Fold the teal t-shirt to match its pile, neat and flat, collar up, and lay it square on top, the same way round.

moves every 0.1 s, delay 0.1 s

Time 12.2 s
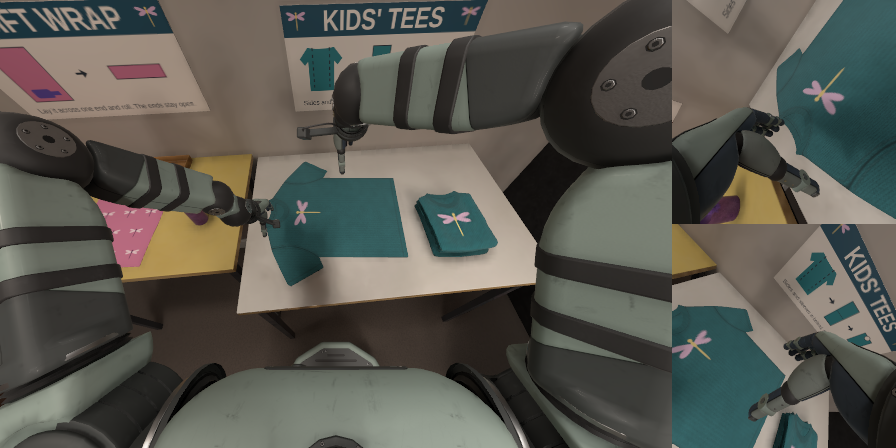C556 R503590362500600499500501600081t513490603i518589604m503590605r489590602e541514284 L444646355500600500500500400080t513510603i518411604m503411605r489410602e417539299 E500556

R516511496t500502501i500498501m500498500r500498500 L501502499i500501500m500502500r500502500
R522516496t500503501m500499500 L502503499t500496501i500502501m500501500
R525519495t500509502i500495501m500497500r500497500 L501504499t500499501i500502501m500503500r500502500
R528522495t500502501i500498501 L501505499m500502500
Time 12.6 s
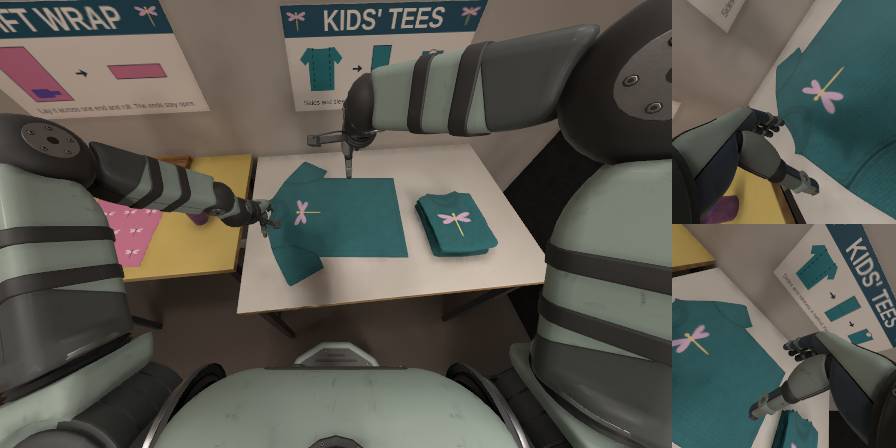C556 R508594361500600499500501600081t513491604i518588605m503589605r490588602e546514285 L444647355500600500500500400080t513509604i518412605m503412605r490412602e417540300 E500556

R529525494t500505501i500496501m500497500r500496500 L500506499t500499501i500503501r500501500
R530528494501500500500t500511502i500493502m500495501 L501506499t500496501i500501500r500502500
R531530494t500501500i500497500m500497500 L501506499t500491502i500503501m500502500r500503500
R531533494i500500499m500501500r500498500 L501507499t500498500i500501500m500503500
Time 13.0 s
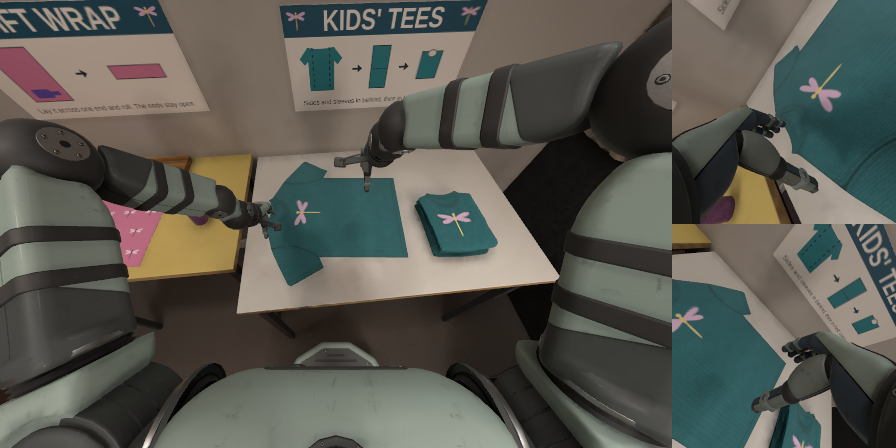C556 R520605359500600499500501600072t513499606i518582606m503585605r490584602e554515287 L444650355500600500500500400079t513506604i518415606m503413605r490413602e417542301 E500556

R530535495t500501500i500501500m500499500r500496500 L500507499t500497500i500498499m500501500r500503500
R528537495t500497499i500507498m500499500r500499500 L500507499t500489501i500503500m500503500
R527538495t500501499i500503498m500496500r500497500 L501507499t500500499i500497499m500503500r500503500
R525538496501501501500i500498499m500496500r500496500 L501507499t500502499i500498498m500504500
